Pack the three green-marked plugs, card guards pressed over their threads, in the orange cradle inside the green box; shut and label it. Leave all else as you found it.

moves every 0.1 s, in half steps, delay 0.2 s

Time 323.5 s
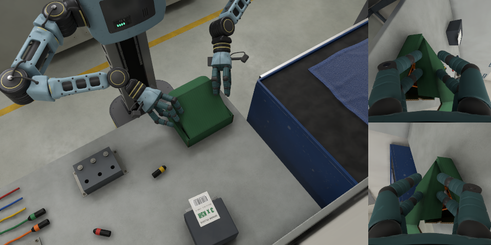C559 R483709378578550461447585502024t519480631i519520631m481521631r481480631e365677391 L523708403497550413477415452024t519520631i519480631m481479632r481520631e557673520

hold
hold
R475470500507510504500t500495500i500505500m500504500r500494500 L501498502500508484500
R454440503515520508500m500505500r500493500 L501494504501518465500
R447416514520528509500m500505500r500495500 L500492506500526452500m500502500
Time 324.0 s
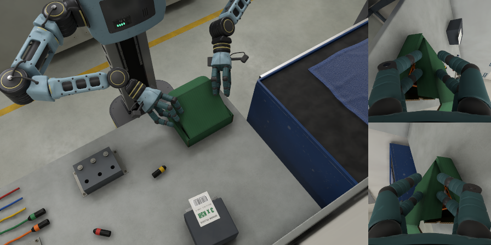C559 R483709379578550462447585502024t519480631i519520631m481521631r481480631e364677391 L523709403497550413477415452024t519520631i519480631m481479631r481520631e557673520

R456412528522528510500m500502500r500499500 L500490506498526452500r500497500
R481418551522528510500 L501494504498520467500
R507424572522528512500m500499500e574446477 Lm500500501r500496500
R527434583520528511500 L501500502m500499501
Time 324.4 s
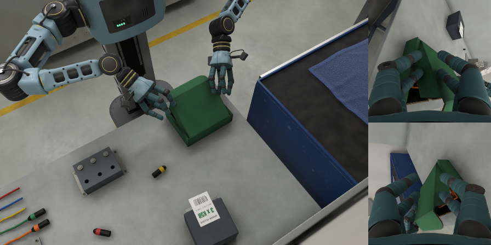C559 R476698380570557457445582517033t519475631i519525631m481526631r481474631e362671391 L523707403497550414453423457024t519520631i519480631m481481631r481522631e557672520

R540446586518526511500 L501500502500500498500m500499500r500495499
R556474582516520508500 Lr500494499
R572500576513516507500 L500500502
R583520572511514505500 Lr500493498
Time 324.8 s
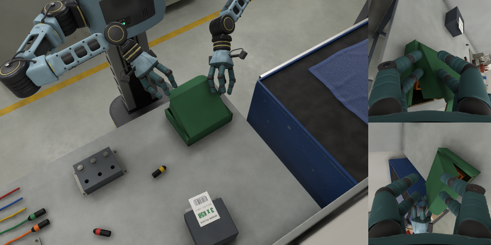C559 R479687393560566454444575535034t519475631i519525631m481525631r481475631e376663388 L523707404497550413445427460024t519520631i519480631m481480631r481523632e557671521

R582526568509512504500
R558520550 Lr500492498
Lr500492498
Lr500492497
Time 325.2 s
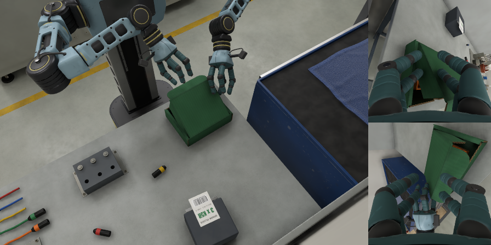C559 R492688405553571454445570546034t519475631i519525631m481525631r481475631e399660389 L523707404497550414445427459024t519520631i519480631m481480631r481522632e557671521

Lr500492497
Lr500492497
hold
hold
